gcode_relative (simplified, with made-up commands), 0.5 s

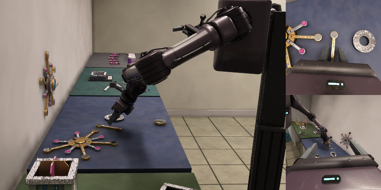R 329 -345 398, 40 91 -7, 85 -35 39, 110. L 549 86 42, 54 -4 -84, -8 -100 0, 30. Base. Camera 37 1344 539, 28 -92 -27, -96 -29 3

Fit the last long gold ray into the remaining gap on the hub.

T1 G91 G1 X-0.1 Y-0.4 Z-0.1
T2 G91 G1 X9.6 Y0.0 Z-20.3 A0.1 B0.1 C0.0 S0.1
